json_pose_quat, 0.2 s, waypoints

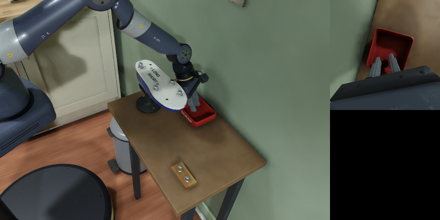R 537 -410 28, 6 -37 -93, -98 -19 2, 26. Camera -147 -753 752, 58 41 -71, 60 -80 3
{"arm": {"position": [0.537, -0.410, 0.028], "rotation": [0.128, 0.757, -0.624, 0.143], "gripper": 0.026}}

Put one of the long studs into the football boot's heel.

{"arm": {"position": [0.536, -0.411, 0.143], "rotation": [0.127, 0.760, -0.621, 0.144]}}
